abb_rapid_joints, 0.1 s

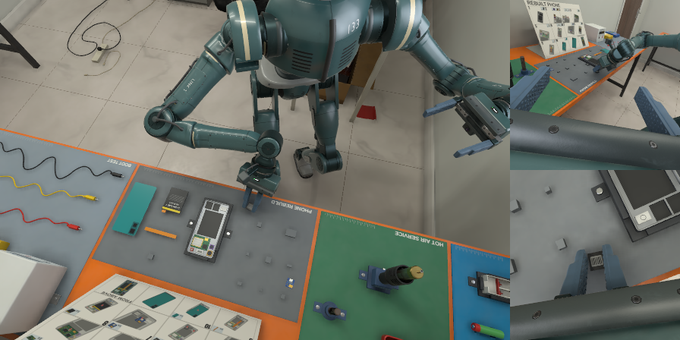R joints 58 54 -73 127 -146 103 101, 442 -270 30, 47 -37 -80, -60 -80 1, 20. L joints 26 47 1 108 -55 76 -49, 425 201 260, 13 -98 -12, -99 -13 -3, 110. Torso joints 293. Base. Camera 701 -282 797, -44 5 -90, 17 98 -2
T_ROB_R: MoveAbsJ [57.8,54.0,-72.6,126.9,-146.2,103.0,101.2], vmax, fine, tool0;
T_ROB_R: g_MoveTo 20.3;
T_ROB_L: MoveAbsJ [26.4,47.2,1.3,108.4,-54.6,76.3,-49.1], vmax, fine, tool0;
T_ROB_L: g_MoveTo 110.0;
Set_torso [292.8];
Set_base [0.0,0.0,0.0];

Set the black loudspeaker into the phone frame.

T_ROB_R: MoveAbsJ [58.1,59.9,-71.0,129.8,-144.2,99.5,97.4], vmax, fine, tool0;
T_ROB_R: g_MoveTo 17.4;
Set_base [-0.2,-0.2,0.0];
